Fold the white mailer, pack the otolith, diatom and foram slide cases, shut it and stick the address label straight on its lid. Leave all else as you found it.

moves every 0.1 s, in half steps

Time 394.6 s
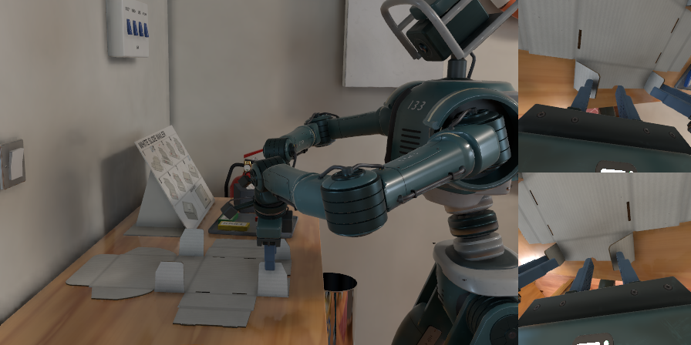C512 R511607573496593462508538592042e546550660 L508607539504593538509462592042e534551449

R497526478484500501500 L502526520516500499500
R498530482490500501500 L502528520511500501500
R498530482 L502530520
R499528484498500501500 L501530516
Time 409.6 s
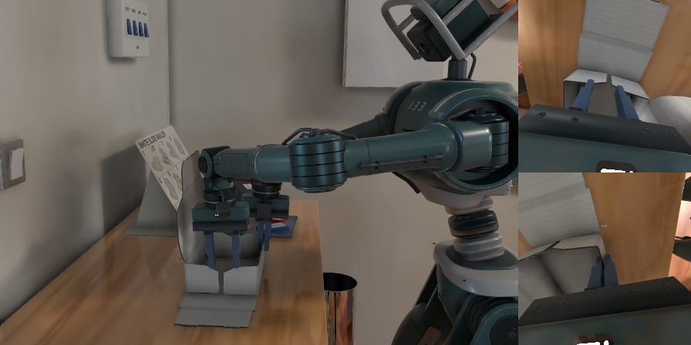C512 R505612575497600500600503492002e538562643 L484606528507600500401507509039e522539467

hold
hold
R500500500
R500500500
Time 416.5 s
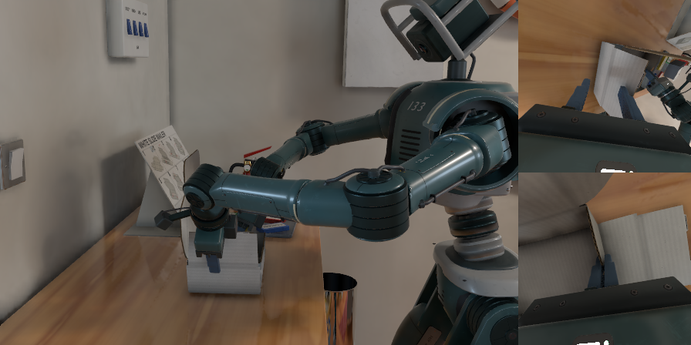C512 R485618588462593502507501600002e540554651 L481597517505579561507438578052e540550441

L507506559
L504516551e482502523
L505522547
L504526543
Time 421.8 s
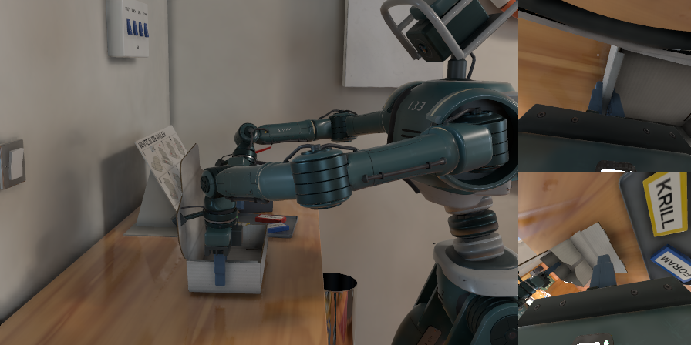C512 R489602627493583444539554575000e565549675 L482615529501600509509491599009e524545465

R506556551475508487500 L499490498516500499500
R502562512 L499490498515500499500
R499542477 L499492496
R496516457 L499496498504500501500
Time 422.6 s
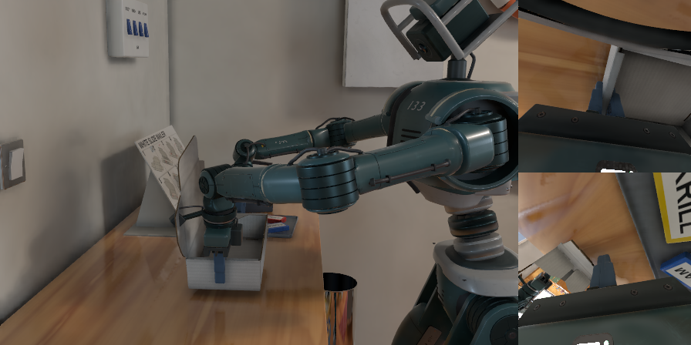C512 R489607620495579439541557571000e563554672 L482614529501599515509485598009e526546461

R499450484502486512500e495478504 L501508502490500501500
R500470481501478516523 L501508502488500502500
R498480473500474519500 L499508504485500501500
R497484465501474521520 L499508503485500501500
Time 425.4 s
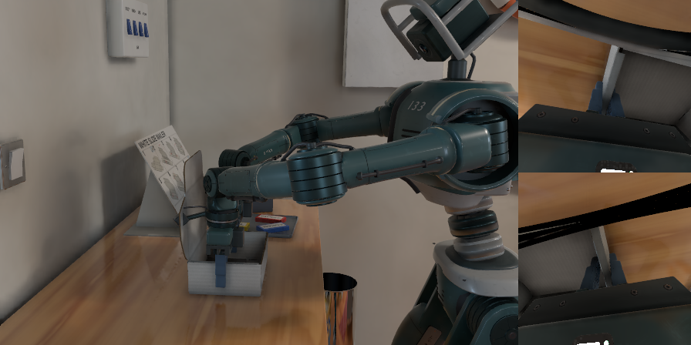C512 R486616586499600498508502600016e534549644 L482617530499600500509500600009e523545468

R502502514
R501502510 L499500498501500497500
hold
R499500504
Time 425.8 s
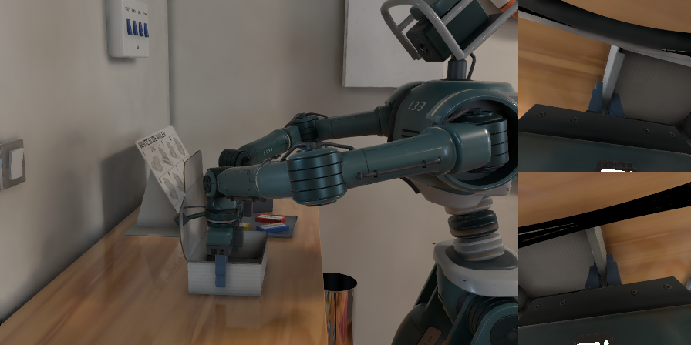C512 R486616587500600500508500600008e534549643 L482617530500600500509500600009e523545468

hold
hold
R501506504498500501506
R501512504
R501516504
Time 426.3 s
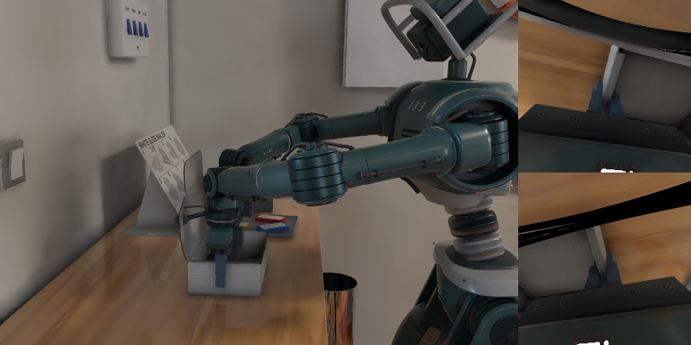C512 R486616587499600500508500600009e534549643 L482617530499600500509500600009e523545469

R501518504
R501522504
R501524504
hold
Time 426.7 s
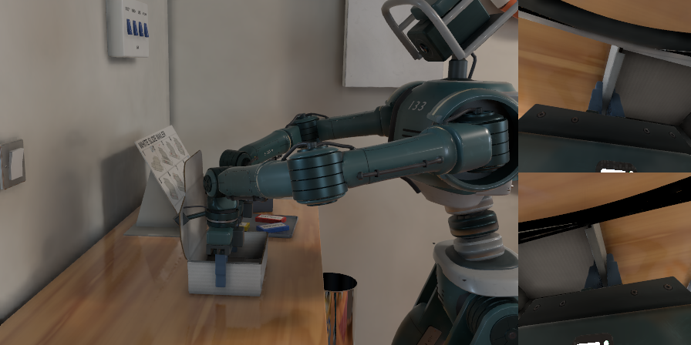C512 R486617587499600500508500600009e534549643 L482617530499600500509500600009e523545469

hold
hold
R499512503499500498517 L499500498500500500517
R498502501500500500500 L500498500
R497496499 L501496502
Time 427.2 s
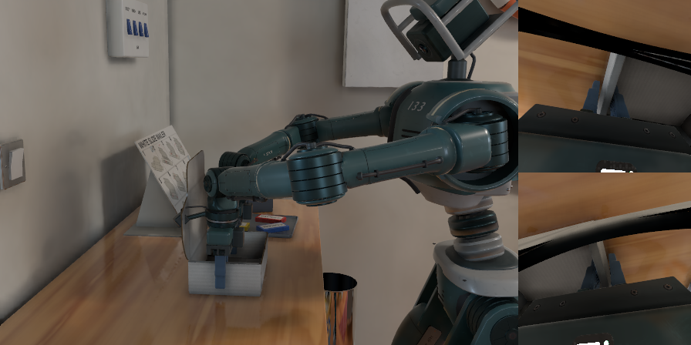C512 R486618587499600501508499600021e534549643 L482617530499600500509501600024e523545468

R499480498 L503486501500500500520
R500450500 L506454498
R500416506500500500526 L509418495
R510404530501502502500 L513390487
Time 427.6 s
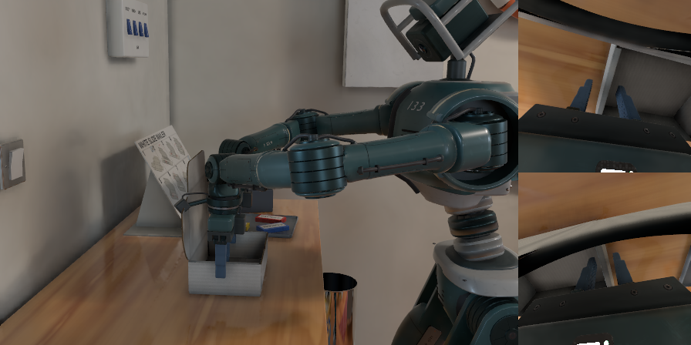C512 R486608588499600501508500600035e534544645 L483607529499600500509501600044e523540466

R521414558499504503500 L512380479501498497500
R531452593499508504500 L506390460504492494500
R536488615501512508500 L501406445510482491500
R541508624502514508500 L500426443517462480500
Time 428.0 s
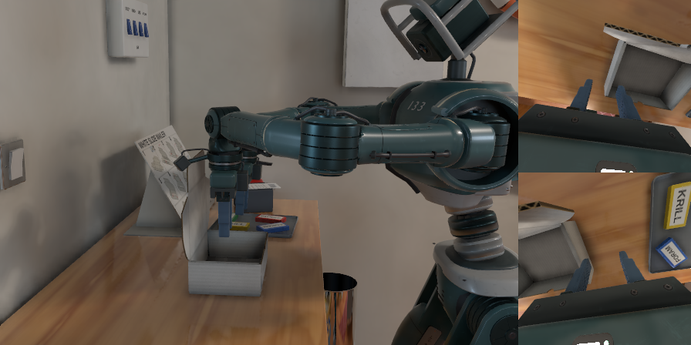C512 R491596603495600501513500599052e545539661 L484586523501600502504498600044e527530458

R539512624502516508500 L501438451522446472500
R539512624502516508500 L499442458525438468500e524488463
R539512624503514510500 L494440464525436468500
R541510625503514510500 L480440483525436468500
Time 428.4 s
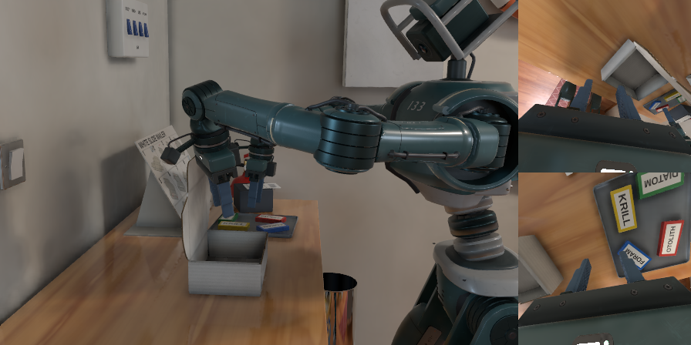C512 R500598632488599503525500597052e566539677 L484570512517595526458484589044e532528450

R539512626502514508500 L466442507528438470500
R537510620502514508500 L456448533528438470500
R534510611502514508500 L450454548526438470500
R527508588502512506500 L446460554525438468500
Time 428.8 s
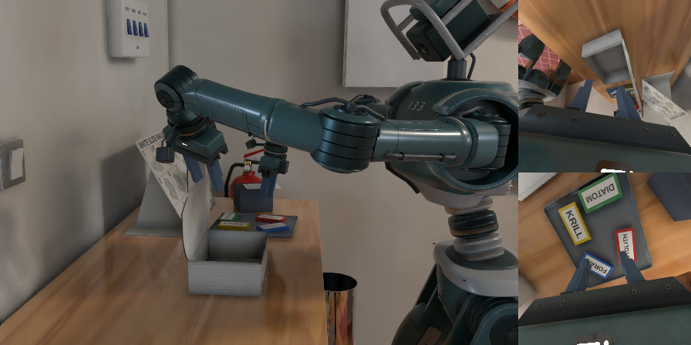C512 R508600655483598506534500594052e586537684 L477560516519585549423482561044e530528453

R519506565501508504500 L446460554526438470500
R511502534 L447464551525440473500
L453466543524446475500
R500500500 L472480524514468485500
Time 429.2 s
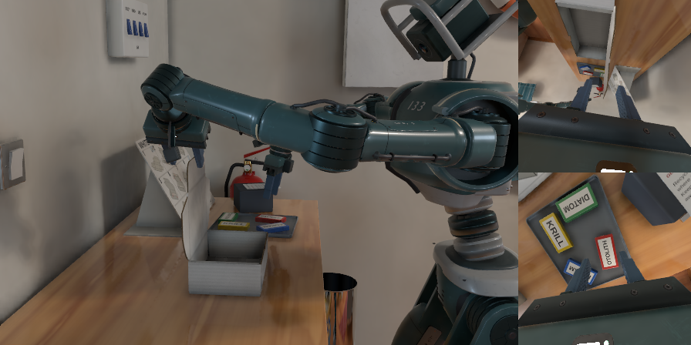C512 R511601667481598507538501592052e592537685 L464551528507569572401496514044e527529457

L490492508506488494500
hold
hold
hold
L500502500
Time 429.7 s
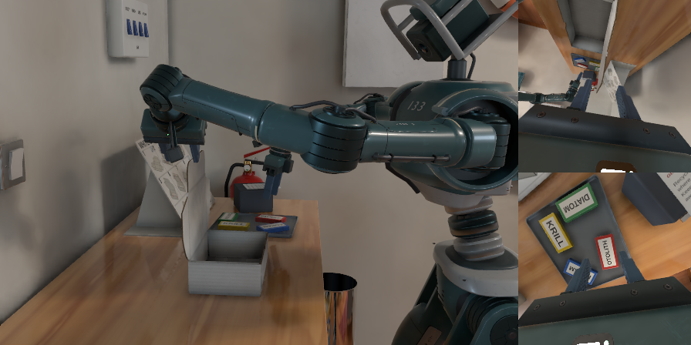C512 R511601667481598507538500592052e592537685 L463550529505567574400499508044e527529457

R502500499
L501502502
R503498501
hold
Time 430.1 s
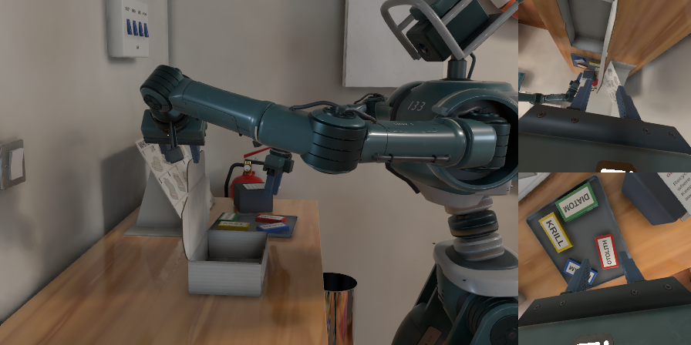C512 R512601667481598507538500592052e593537685 L463550529505567574400498508044e527529457

R500500500
hold
R503524501502500499497
R506564504
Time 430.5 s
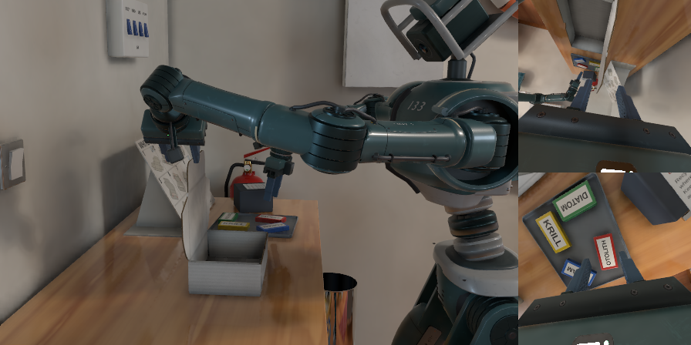C512 R512603667481598508538500593051e592537685 L463550529505567574400498508044e527529457

R508584504
R503576503
R500552500
R500524500
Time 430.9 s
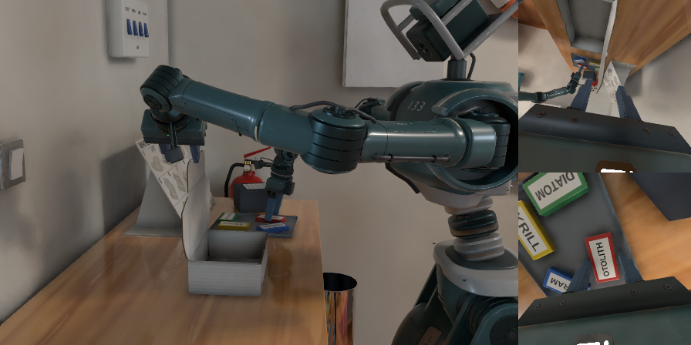C512 R513619668481598508538499593049e590540685 L463550529505567574400498508044e527529457

hold
hold
R502498499498500501496
hold
R500500500500500500496
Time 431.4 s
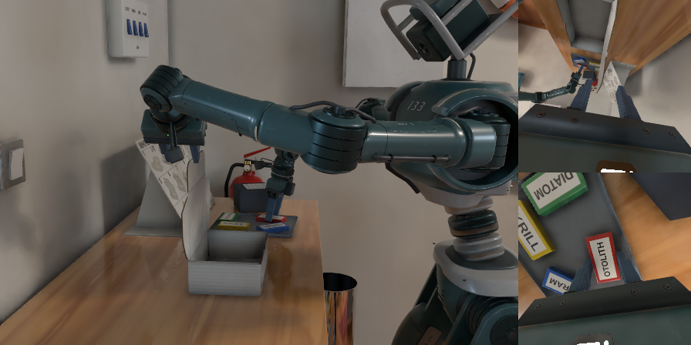C512 R513619668481598508538500593045e591540685 L463550529505567574400498508044e527529457

R500500500500500500496
hold
R500500500500500500496
hold
R500500500500500500496
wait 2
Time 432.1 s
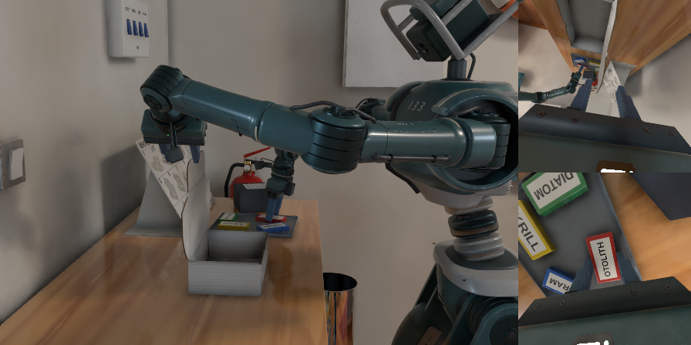C512 R513619668481598508538500593043e591540685 L463550529505567574400498508044e527529457

R500464500500500500505
R498430494
R494412468500498500500
R490418436502496499500e479486499
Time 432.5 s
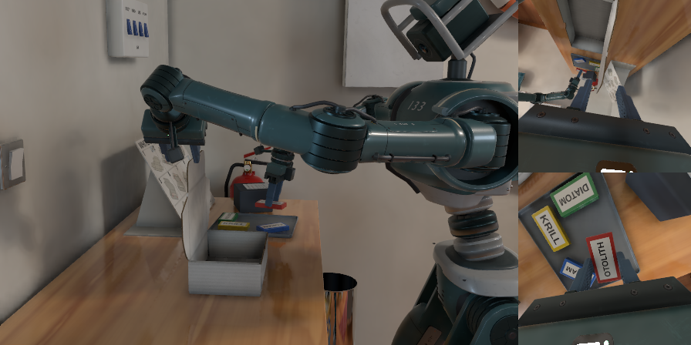C512 R512604663480598508537500593043e592538685 L463550529505567574400498508044e527529457

R481442405502492499500e454494494
R476468384500490500500e433500488
R476482375500490500500
R476482375500490500500
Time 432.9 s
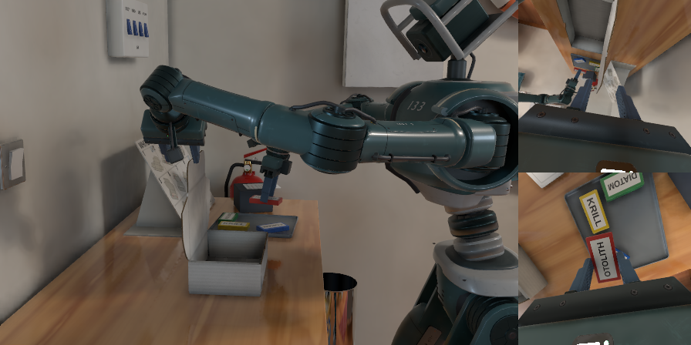C512 R508598642480598507532499595043e579537682 L463550529505567574400498508044e527529457

R476482375498488501500
R476482375498488501500
R476484375499490498500
R476486375500490500500e402498433
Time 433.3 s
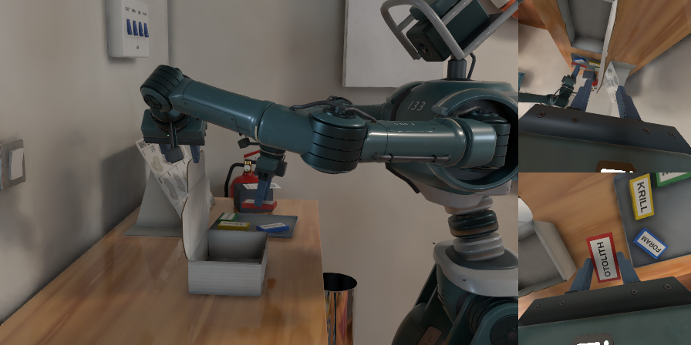C512 R503594615480598505524500597043e558539672 L463550529505567574400498508044e527529457

R476486375498490501500e408494425
R475488378498490501500e414492417
R474490376500488500500e419498409
R472492377500488500500e428502404
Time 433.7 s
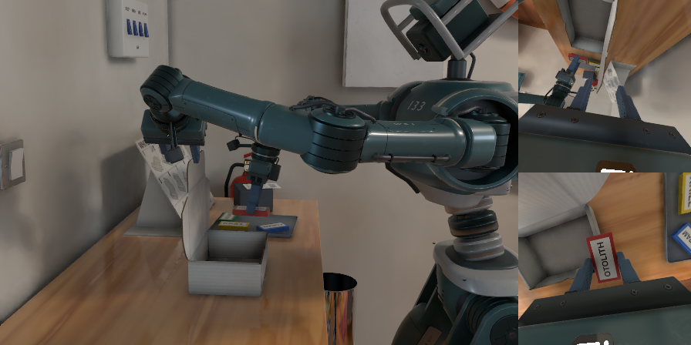C512 R496591585480598504515499599043e539537654 L463550529505567574400498508044e527529457

R470498375498490501500e437502397
R468504376498490501500
R466508377500492500500
R465516381500494500500
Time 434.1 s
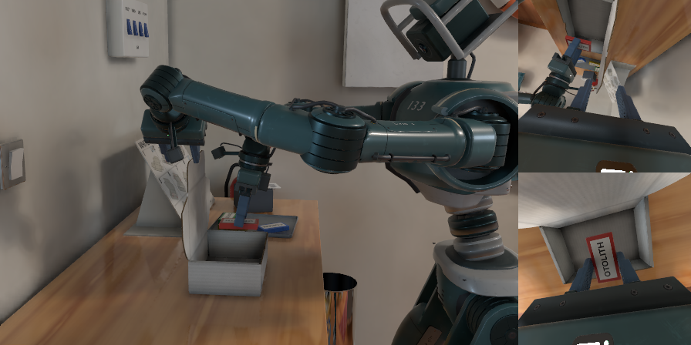C512 R489592559480598503509499600043e527538631 L463550529505567574400498508044e527529457

R468542397
R474572420
R483592455
R492600484
